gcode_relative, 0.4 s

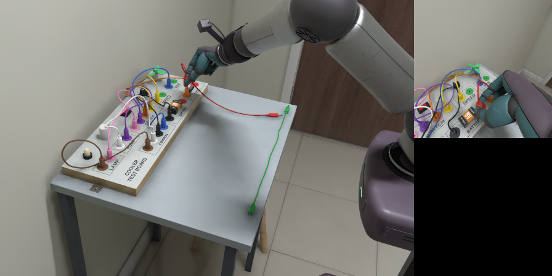R 629 -175 942, 49 25 -84, 45 -89 -1, 1, tips 15 35 124, 16 57 126, 7 45 63, -10 43 56, -22 42 51. Base. Camera 288 787 1534, 22 -76 -61, -94 -32 7

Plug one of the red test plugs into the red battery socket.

G91 G1 X11.1 Y-15.5 Z-42.4 A0.3 B-0.4 C2.6 S0.6
M100 (thumb) 0.2 5.9 -1.2
M100 (index) 0.9 -6.5 -1.9
M100 (middle) 0.1 -0.2 -1.0
M100 (ring) 0.2 0.8 -0.1
